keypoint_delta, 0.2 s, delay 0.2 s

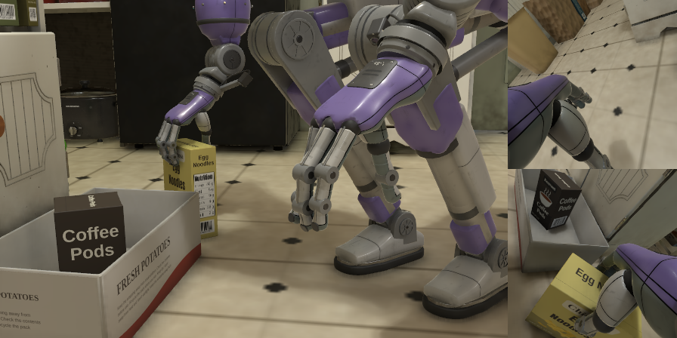R -140 251 1212, 0 100 0, -82 0 -57, 56, tips 15 9 125, 21 80 126, 4 80 126, -13 80 122. L 88 159 548, 0 100 0, 82 0 57, 96, tips 15 12 123, 21 -106 124, 4 -106 125, -13 -107 122. Camera 413, 0 22 97, 100 2 0

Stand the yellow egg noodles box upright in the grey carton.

R498476496486500491514500509t502532494i499483497m500489498r500496499
